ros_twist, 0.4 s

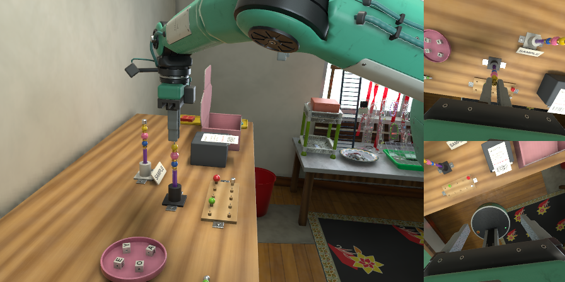R 479 -140 351, 0 0 -100, 0 -100 0, 110. L 687 97 173, 0 0 -100, 18 -98 0, 11. Base. Camera 413 770 414, 25 -91 -33, -96 -28 5

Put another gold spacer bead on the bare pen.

right_twist: {linear: {x: 0.000, y: 0.000, z: 0.000}, angular: {x: 0.00, y: 0.00, z: 0.00}}
right_gripper: {position: 0.110}
left_twist: {linear: {x: -0.001, y: -0.001, z: -0.020}, angular: {x: 0.00, y: 0.00, z: 0.00}}
left_gripper: {position: 0.008}
cmd_vel: {linear: {x: 0.000, y: 0.000}, angular: {z: 0.000}}
